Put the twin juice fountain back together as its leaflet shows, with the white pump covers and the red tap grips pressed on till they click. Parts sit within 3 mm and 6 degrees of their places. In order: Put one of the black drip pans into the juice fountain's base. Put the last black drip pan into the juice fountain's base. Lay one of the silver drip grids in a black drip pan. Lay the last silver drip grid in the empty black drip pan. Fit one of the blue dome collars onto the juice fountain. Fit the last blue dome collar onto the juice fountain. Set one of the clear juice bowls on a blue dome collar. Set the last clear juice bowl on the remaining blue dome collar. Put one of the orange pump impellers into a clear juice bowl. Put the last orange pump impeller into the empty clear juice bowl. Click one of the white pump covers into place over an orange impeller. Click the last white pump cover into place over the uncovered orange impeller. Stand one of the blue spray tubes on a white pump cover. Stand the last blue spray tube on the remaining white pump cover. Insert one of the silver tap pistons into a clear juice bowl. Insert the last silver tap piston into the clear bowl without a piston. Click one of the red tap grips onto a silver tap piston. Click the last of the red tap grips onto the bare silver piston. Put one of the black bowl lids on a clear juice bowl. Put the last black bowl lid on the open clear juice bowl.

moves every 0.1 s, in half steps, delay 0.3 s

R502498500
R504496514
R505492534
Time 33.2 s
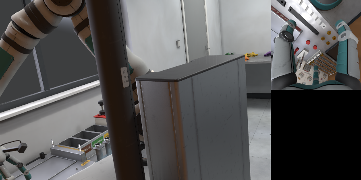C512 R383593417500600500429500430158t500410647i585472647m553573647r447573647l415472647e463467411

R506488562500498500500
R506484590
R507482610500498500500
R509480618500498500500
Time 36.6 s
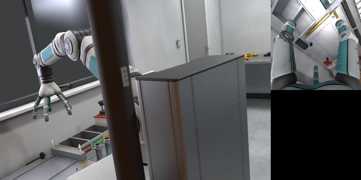C512 R389573542500600500436500423158t500410647i585472647m553573647r447573647l415472647e455497464

B503487502
B504480503
R506500504 B505474504
B507468505
B508462506
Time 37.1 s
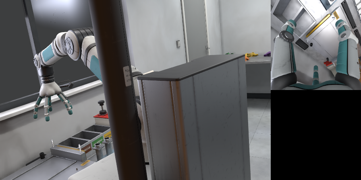C512 R390573543500600500437500423158t500410647i585472647m553573647r447573647l415472647e456497467

B509456507
B510451508
B511447508
B511443508
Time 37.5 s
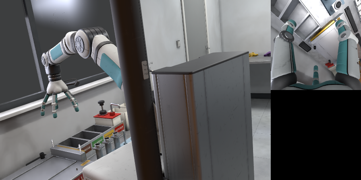C512 R397574555500600500438500422158t500410647i585472647m553573647r447573647l415472647e465497481

B512439509
B513436510
B514434511
B514432511
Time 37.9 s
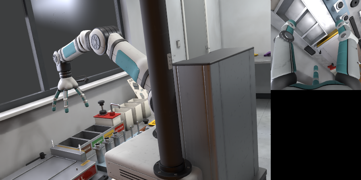C512 R405573570500600500440500420158t500410647i585472647m553573647r447573647l415472647e474497496

B514430511
B515429511
B515428511
B515429511
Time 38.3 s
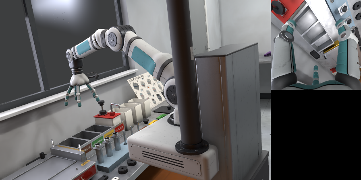C512 R416573591500600500442500418158t500410647i585472647m553573647r447573647l415472647e487497519

B514430511
B514432510
B513434510
B513437510
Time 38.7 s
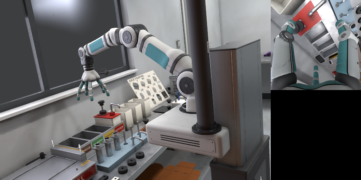C512 R427574615500600500445500417158t500410647i585472647m553573647r447573647l415472647e500497545

B512440509
B512444509
B511449508
B509454507
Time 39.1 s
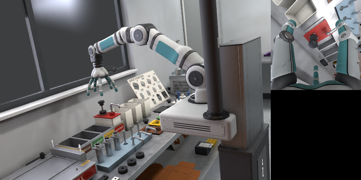C512 R437573637500600500448500415158t500410647i585472647m553573647r447573647l415472647e512497569

B508458506
B507464506
B506470505
B505476504
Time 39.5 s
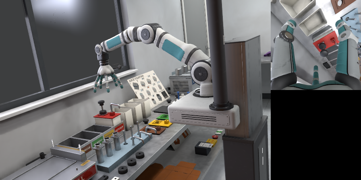C512 R444574655500600500450500414158t500410647i585472647m553573647r447573647l415472647e521497588

B504482503
B502489502
B501495501
hold
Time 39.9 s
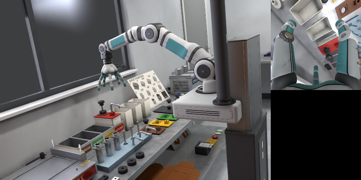C512 R448573665500600500451499413158t500410647i585472647m553573647r447573647l415472647e526497600

hold
hold
hold
R490498490500498500500
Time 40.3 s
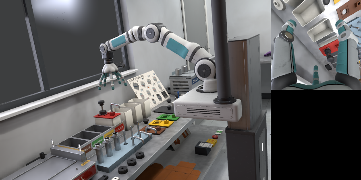C512 R449573667500600500451500413158t500410647i585472647m553573647r447573647l415472647e527497602

R475498479
R471500475500496500500
R475500477
R488498486
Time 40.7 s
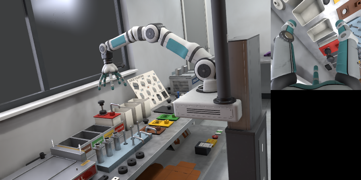C512 R448573666500600500452500412158t500410647i585472647m553573647r447573647l415472647e526497602

hold
hold
hold
R502498500
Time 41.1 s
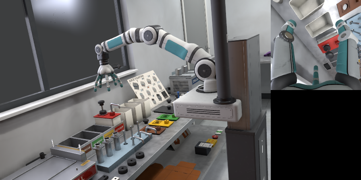C512 R442574662500600500453500412158t500410647i585472647m553573647r447573647l415472647e523499601

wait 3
Rt500504500i495502501m499499499r503496501l502501499
Rt500524506i480506505r512483505
Rt500525506i480506505m499498499r512483505l502501499
Rt500524505i480506504m497496500r512483504l505502500
Rt500515501i481506502m496495501r512483502l505502501
Rt500510500i485505501m497496501r512483501
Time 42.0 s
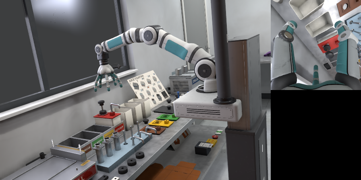C512 R442574662500600500453500412155t500416648i580474648m552571646r450568648l417473646e523499601

Rt500508499i488504500r512483500
Rt500508498i491503499r512483498l501500500
Rt500509497i493502498r512484497
Rt500510496i494502498r512484496
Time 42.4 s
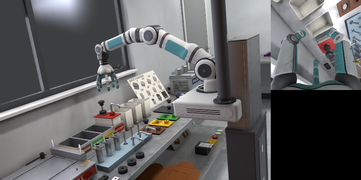C512 R442574662500600500453500412117t500442653i556481652m549567647r466547652l421475647e523499601

Rt500510496i495502498r512484494
Ri495502497r511485493
Ri495502497r511485492
Ri495502497r510486491 B500505500
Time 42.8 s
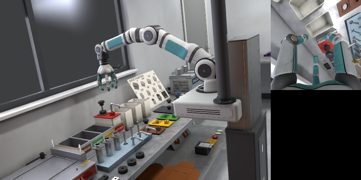C512 R442574662500600500453500412094t500453650i546485651m548566647r479528650l422475647e523499601

Rr510487490 B500513500
Rr509487489 B500523501
Rr509488488 B500533501
Rr508489487 B501541501
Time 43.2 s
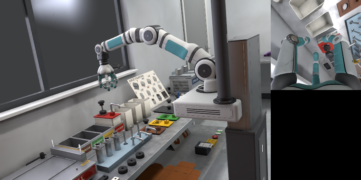C512 R442574662500600499453500412075t500459647i540487647m548566647r492510641l422475647e523499600

Rr508490486 B501548502
Rr507490486 B501554502
Rr506491485 B501560502
Rr506492485 B501564502
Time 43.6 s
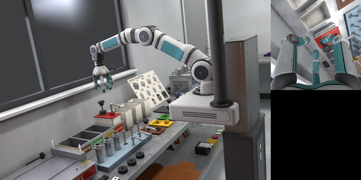C512 R434574650500600499454499411069t500459647i539487646m548566647r503496628l422475647e515499589

Rr504495487 B500567502
Rr502497489 B500569502
Rr501499492 B501569503
Rr500500493 B501567503
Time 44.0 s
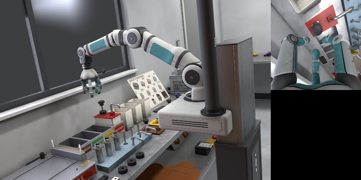C512 R418574628500600500454500411078t500459647i539487646m548566647r511485611l422475647e500499568

Rr500500493 B501565502
Rr500500494 B501561502
B501556502
B500549502
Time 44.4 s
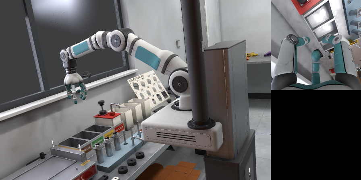C512 R400574602500600500455500411080t500459647i539487646m548566647r513483600l422475647e482499543

B500542501
B500534501
B500525501
B500515501
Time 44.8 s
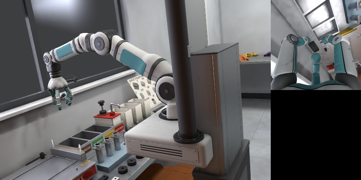C512 R385574581500600500455500411080t500459647i539487646m548566647r513483594l422475647e468499522

B500506500
hold
hold
hold
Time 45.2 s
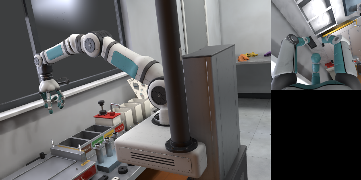C512 R378574571500600500456500410080t500460647i539487646m548566647r513483594l422475647e461499512

hold
hold
hold
hold
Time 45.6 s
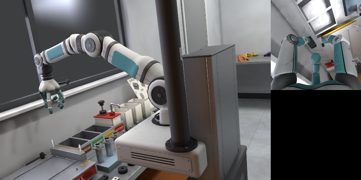C512 R379574571500600500456500410080t500460647i539487646m548566647r513483594l422475647e461499512

R500502500500512502500
R494508498502526504500
R490516498502542504500
R486520498502554506500
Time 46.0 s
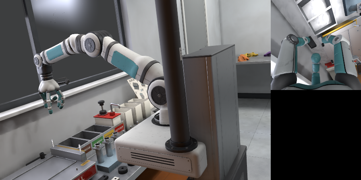C512 R379574571500600500455500411080t500460647i539487646m548566647r513483594l422475647e461499512

R482524498502562508500
R482524497502566510500
R482524497502566510500
R482524498500566512500
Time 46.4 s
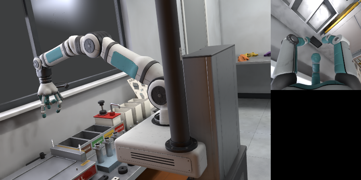C512 R375578571496600502423498436080t500460647i539487646m548566647r513483594l422475647e460500512

R484526498498566512500
R484524498498566512500
R482524497498566512500
R482524497496566514500
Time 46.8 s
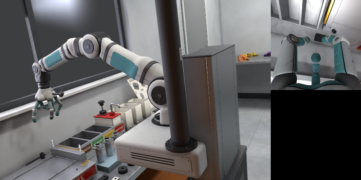C512 R370584570491599506403492475080t500460647i539488646m548566647r513483594l422475647e460500511

R482524498494564514500
R482524498494564514500
R482524498494564516500
R482524498492564516500
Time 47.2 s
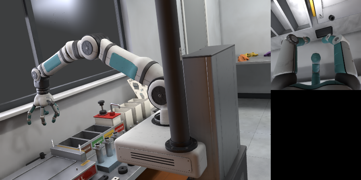C512 R366589570485598510405483525080t500460647i539488646m548566647r513483594l422475647e458502510

R482524498490564516500
R482524498491564518500
R482524497491564518500
R482524497491564518500
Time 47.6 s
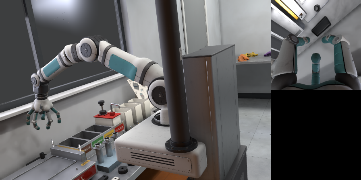C512 R361595570480597513430477567080t500460647i539488646m548566647r513483594l422475647e457504510

R482526498489564518500
R482524498487564518500
R482524498487562520500
R482524498487562520500
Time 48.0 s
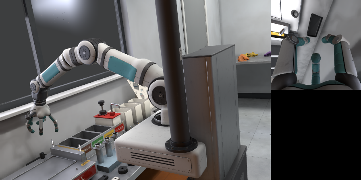C512 R355602569474595517479477595080t500460647i539488646m548566647r513483594l422475647e454507509

R482524498485562522500
R482524497485562522500
R484526496485560522500
R482524498483560522500
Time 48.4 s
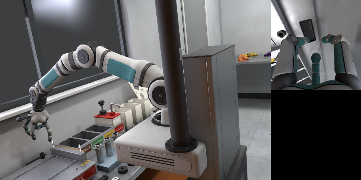C512 R351607569470593520523486596080t500460647i539488646m548566647r513483594l422475647e453509509

R482524498481560525500
R482524498481560525500
R482522498481558525500
R480522497479558525500
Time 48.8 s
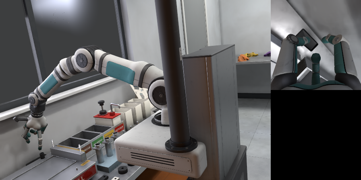C512 R347613569464590524564505576080t500460647i539488646m548566647r513483594l422475647e450513508

R480520497479554525500
R482516497481550525500
R488510496485538520500
R492504498488524514500
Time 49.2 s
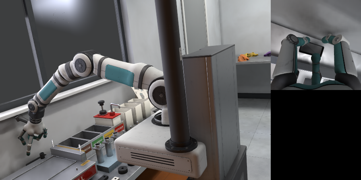C512 R342618568459587527587529539080t500460647i539488646m548566647r513483594l422475647e448517508

R498502500494512506500
hold
hold
hold
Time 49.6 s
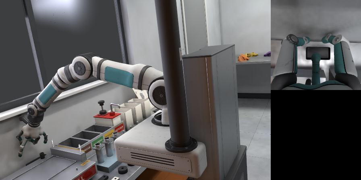C512 R338621567455585528590543513080t500460647i539488646m548566647r513483594l422475647e447520508

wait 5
R516508500494500492500
R530522499490500484500
R530542501490500484500
R520556501492500488500
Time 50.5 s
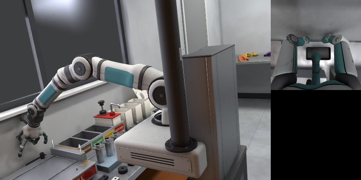C512 R339621567456585528590542513080t500460647i539488646m548566647r513483594l422475647e447520508

R512568500
R506568500
R504554500
R502536500
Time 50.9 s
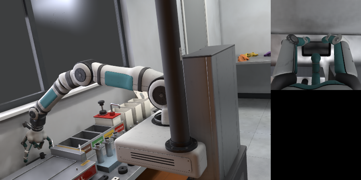C512 R344632567465591522594533510080t500460647i539488646m548566647r513483594l422475647e446527510

R502516500
hold
hold
Rl508502500
